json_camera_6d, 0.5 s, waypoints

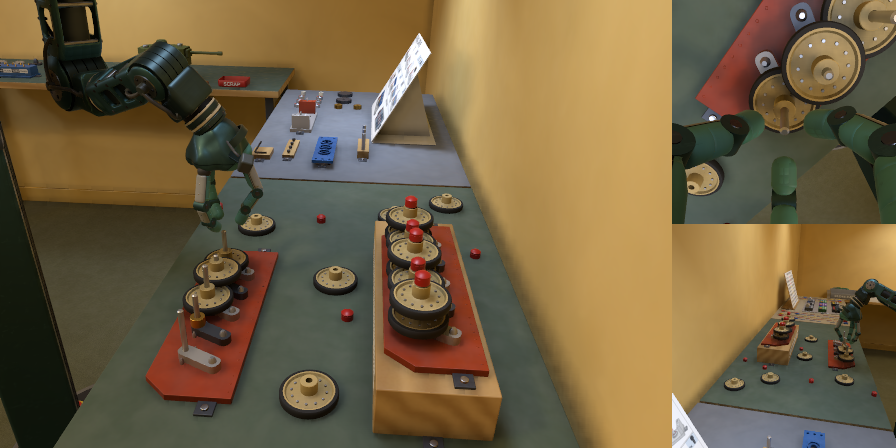R -181 -12 853, -2 89 45, -99 4 -10, 32, tips 0 -24 152, 21 12 153, -21 12 152. Base. Camera 500, 2 -89 -46
{"arm": {"position": [-0.181, -0.012, 0.853], "rotation": [0.108, 0.452, -0.885, -0.994, 0.035, -0.103], "gripper": 0.032, "thumb": [0.000, -0.024, 0.152], "index": [0.021, 0.012, 0.153], "middle": [-0.021, 0.012, 0.152]}, "base": [0.000, 0.000, 0.000]}

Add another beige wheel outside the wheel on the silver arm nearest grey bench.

{"arm": {"position": [-0.164, -0.055, 0.984], "rotation": [0.416, 0.422, -0.806, -0.909, 0.174, -0.378], "gripper": 0.032, "thumb": [0.000, -0.024, 0.152], "index": [0.021, 0.012, 0.153], "middle": [-0.021, 0.013, 0.152]}, "base": [0.000, 0.000, 0.000]}
